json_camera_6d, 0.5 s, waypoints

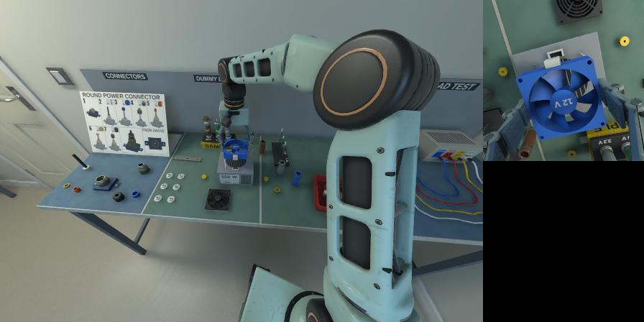R -23 -55 646, 0 69 72, -100 -2 1, 92. Camera 590, 0 -69 -72
{"arm": {"position": [-0.023, -0.055, 0.646], "rotation": [-0.022, 0.722, -0.692, -1.000, -0.016, 0.015], "gripper": 0.092}}

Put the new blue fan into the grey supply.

{"arm": {"position": [-0.022, -0.046, 0.655], "rotation": [-0.022, 0.715, -0.698, -1.000, -0.016, 0.015], "gripper": 0.082}}
